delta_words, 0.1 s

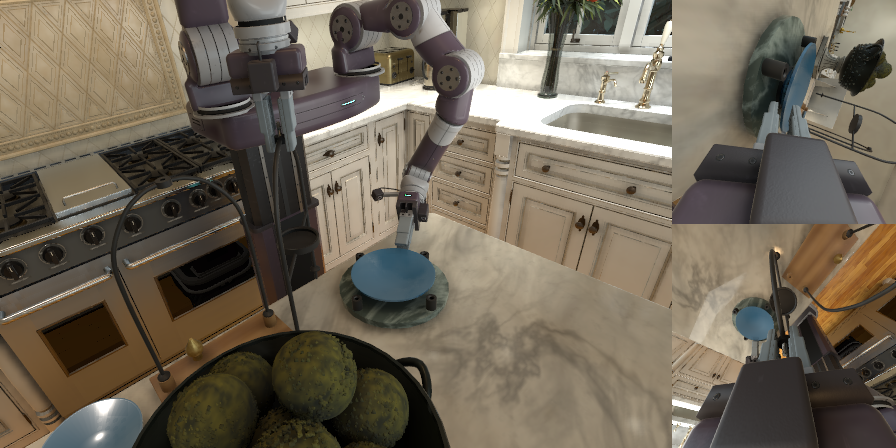R -97 183 549, -1 100 0, -100 -1 6, 17. L 104 530 768, -30 39 -87, -15 -92 -36, 18. Base. Camera 587, -5 51 86, 100 10 0

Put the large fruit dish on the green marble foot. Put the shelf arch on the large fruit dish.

R right 25 up 2 away 19 ccw 6 close 17 L right 16 up 7 away 18 ccw 3 B500500500
